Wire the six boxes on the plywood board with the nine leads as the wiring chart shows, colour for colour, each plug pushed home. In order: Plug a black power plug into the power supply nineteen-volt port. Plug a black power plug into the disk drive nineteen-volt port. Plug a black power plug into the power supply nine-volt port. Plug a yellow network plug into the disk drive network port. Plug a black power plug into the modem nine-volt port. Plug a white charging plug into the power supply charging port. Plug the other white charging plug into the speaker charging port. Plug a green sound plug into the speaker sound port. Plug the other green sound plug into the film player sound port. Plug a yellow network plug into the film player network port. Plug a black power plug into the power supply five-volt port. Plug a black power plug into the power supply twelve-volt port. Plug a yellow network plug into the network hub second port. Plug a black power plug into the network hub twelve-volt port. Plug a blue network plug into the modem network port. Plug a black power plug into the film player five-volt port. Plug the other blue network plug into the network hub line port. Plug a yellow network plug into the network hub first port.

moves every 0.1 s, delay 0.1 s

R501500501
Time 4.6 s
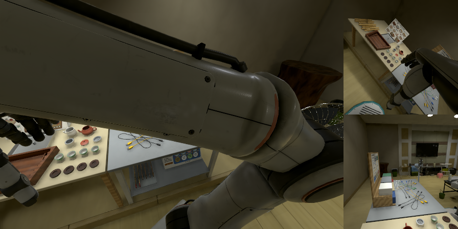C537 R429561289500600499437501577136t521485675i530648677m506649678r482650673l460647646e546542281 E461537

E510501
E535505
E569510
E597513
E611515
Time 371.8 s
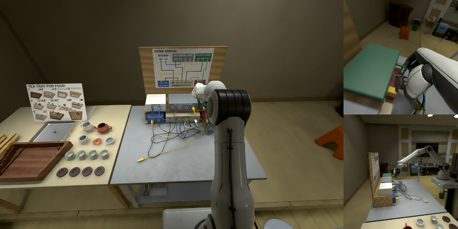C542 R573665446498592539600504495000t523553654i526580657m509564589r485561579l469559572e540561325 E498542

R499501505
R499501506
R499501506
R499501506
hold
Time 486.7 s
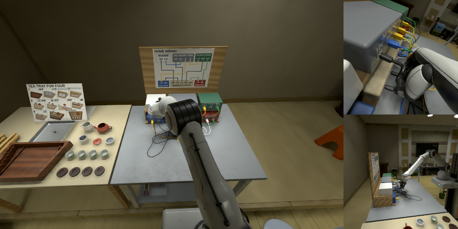C542 R509692432500595531600501497005t523548655i525586656m509562606r486557594l470555585e510575329 E498542

Rt501505500i501495500
R501501500
Ri501495500
R502501501t500504500i500495500
R502501502t501504500i500495500
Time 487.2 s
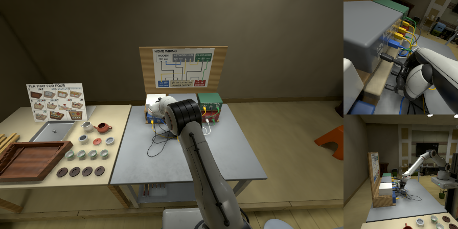C542 R509692432500595531600501497000t524551655i526581657m509562606r486557594l470555585e510575329 E498542

R502501503t501504500i499500500
R501501503t501504500
R501500504t501501499i501497499m500500499
R501500505t501503498i501493497m500500496r500500497l500501497
R501500506t502505497i502490496m500499495r500500496l501500496
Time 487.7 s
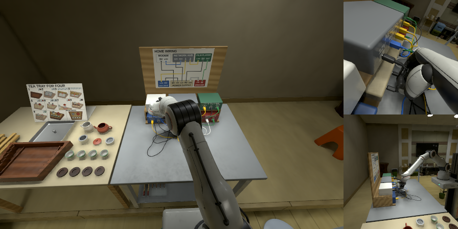C542 R509692433500595531600501497000t523554655i526580657m509562605r486557594l470555585e510576330 E498542

R500500506t502506497m500500495r500500496l501501496
Rr500500497
R500500501t502504498i501495497m500500499r500500499
R500500497t502499499i500501499m500500503r500500503l500500502
R500499496t501495500i499505500r500500503l500499503
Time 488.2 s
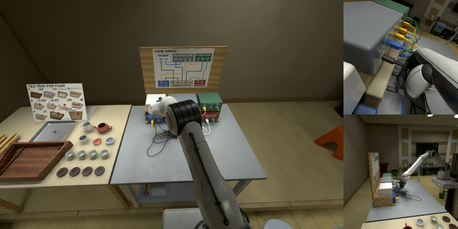C542 R509692433500595531600501497000t524554654i526579657m509562600r486557589l470556580e510576330 E498542

Rt500494500i499506500m500500503r500500503
Rt500494501i499505500m499500503r500500502l500500502
Rt500496501i499503500r500500502
hold
hold
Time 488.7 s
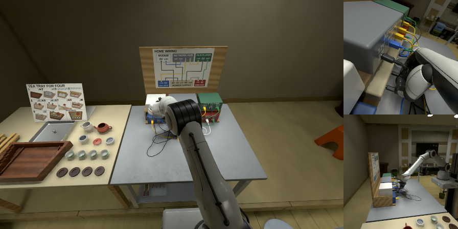C542 R509692432500595531600501497004t524548655i525585656m509562605r486557594l469556584e510575329 E498542

R500496497
R500491495i500501501
R501483491t500501500
R502477488500500501500i500500501
R502468487i500499500
R502464487500500501500t500501500
